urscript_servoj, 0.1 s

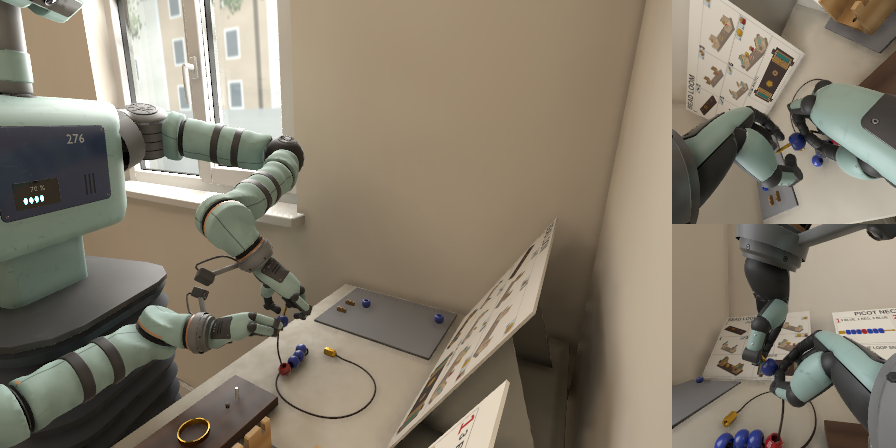R joints 24 15 -68 98 -46 -75 157, 429 61 896, 70 59 -41, 70 -46 54, 0, tips 15 32 92, 16 43 91, 6 38 52. L joints 78 37 -87 114 79 -115 123, 430 90 908, -6 35 -94, -99 9 10, 14, tips 14 -21 90, 14 -58 92, 5 -36 62. Torso joints 290. Base. Camera 658 -462 1242, -24 93 -27, 97 24 0
servoj([0.4187, 0.2531, -1.1914, 1.7131, -0.8016, -1.3091, 2.7480]) # right
rq_move(255) # right
set_thumb([0.015, 0.032, 0.092]) # right
set_index([0.016, 0.043, 0.091]) # right
set_middle([0.006, 0.038, 0.052]) # right
servoj([1.3593, 0.6490, -1.5252, 1.9865, 1.3846, -2.0072, 2.1411]) # left
rq_move(211) # left
set_thumb([0.014, -0.021, 0.090]) # left
set_index([0.014, -0.058, 0.092]) # left
set_middle([0.005, -0.036, 0.062]) # left
set_torso([0.290])
set_base([0.000, 0.000, 0.0000])

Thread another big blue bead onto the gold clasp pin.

set_thumb([0.016, 0.041, 0.086]) # right
set_index([0.018, 0.035, 0.086]) # right
servoj([1.3681, 0.6468, -1.5230, 1.9916, 1.4000, -2.0167, 2.1500]) # left
rq_move(233) # left
set_thumb([0.015, -0.026, 0.090]) # left
set_index([0.015, -0.053, 0.092]) # left
set_base([0.000, 0.000, 0.0003])
